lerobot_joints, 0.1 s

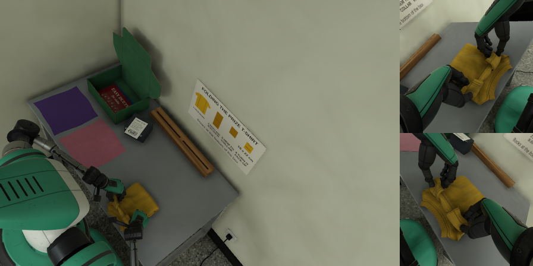R joints 4 47 -43 132 23 -62 35, 307 -72 31, -13 12 -99, 88 47 -6, 8, tips 15 36 125, 21 58 126, 4 58 126, -13 58 122, -27 59 109. L joints 32 58 -70 133 25 -56 53, 304 68 38, -13 -12 -98, -88 47 6, 12, tips 15 -33 124, 21 -60 125, 4 -60 125, -13 -61 122, -27 -61 109. Torso joints 311. Base. Camera 19 -428 1534, 48 30 -82, 74 -65 19
{"right_j1.pos": 4.2, "right_j2.pos": 47.4, "right_j3.pos": -42.6, "right_j4.pos": 132.2, "right_j5.pos": 23.3, "right_j6.pos": -62.0, "right_j7.pos": 34.6, "right_grip.pos": 8, "right_thumb_x.pos": 15.1, "right_thumb_y.pos": 35.6, "right_thumb_z.pos": 124.6, "right_index_x.pos": 20.9, "right_index_y.pos": 58.5, "right_index_z.pos": 125.8, "right_middle_x.pos": 4.0, "right_middle_y.pos": 58.4, "right_middle_z.pos": 125.5, "right_ring_x.pos": -12.6, "right_ring_y.pos": 58.0, "right_ring_z.pos": 121.5, "right_little_x.pos": -27.3, "right_little_y.pos": 58.7, "right_little_z.pos": 109.5, "left_j1.pos": 31.9, "left_j2.pos": 58.3, "left_j3.pos": -70.4, "left_j4.pos": 133.2, "left_j5.pos": 25.0, "left_j6.pos": -55.9, "left_j7.pos": 53.2, "left_grip.pos": 12, "left_thumb_x.pos": 15.4, "left_thumb_y.pos": -33.5, "left_thumb_z.pos": 123.9, "left_index_x.pos": 21.0, "left_index_y.pos": -60.1, "left_index_z.pos": 125.1, "left_middle_x.pos": 4.4, "left_middle_y.pos": -60.2, "left_middle_z.pos": 124.8, "left_ring_x.pos": -13.0, "left_ring_y.pos": -60.8, "left_ring_z.pos": 121.8, "left_little_x.pos": -27.3, "left_little_y.pos": -61.4, "left_little_z.pos": 109.5, "t1.pos": 311.1, "forward.pos": 0.0, "left.pos": 0.0, "turn_left.pos": 0.0}

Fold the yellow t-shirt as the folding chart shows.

{"right_j1.pos": 4.3, "right_j2.pos": 47.5, "right_j3.pos": -42.6, "right_j4.pos": 132.3, "right_j5.pos": 24.2, "right_j6.pos": -62.6, "right_j7.pos": 34.6, "right_grip.pos": 19, "right_thumb_x.pos": 15.1, "right_thumb_y.pos": 27.6, "right_thumb_z.pos": 124.6, "right_index_x.pos": 20.9, "right_index_y.pos": 65.5, "right_index_z.pos": 124.8, "right_middle_x.pos": 4.0, "right_middle_y.pos": 65.4, "right_middle_z.pos": 125.6, "right_ring_x.pos": -12.6, "right_ring_y.pos": 65.0, "right_ring_z.pos": 121.5, "right_little_x.pos": -27.3, "right_little_y.pos": 65.7, "right_little_z.pos": 109.5, "left_j1.pos": 32.0, "left_j2.pos": 58.5, "left_j3.pos": -70.4, "left_j4.pos": 133.3, "left_j5.pos": 26.2, "left_j6.pos": -56.1, "left_j7.pos": 52.9, "left_grip.pos": 22, "left_thumb_x.pos": 14.4, "left_thumb_y.pos": -28.1, "left_thumb_z.pos": 124.4, "left_index_x.pos": 21.0, "left_index_y.pos": -65.1, "left_index_z.pos": 125.1, "left_middle_x.pos": 4.4, "left_middle_y.pos": -65.2, "left_middle_z.pos": 124.8, "left_ring_x.pos": -13.0, "left_ring_y.pos": -65.8, "left_ring_z.pos": 121.8, "left_little_x.pos": -27.2, "left_little_y.pos": -67.4, "left_little_z.pos": 109.5, "t1.pos": 311.1, "forward.pos": -0.2, "left.pos": -0.2, "turn_left.pos": 0.0}
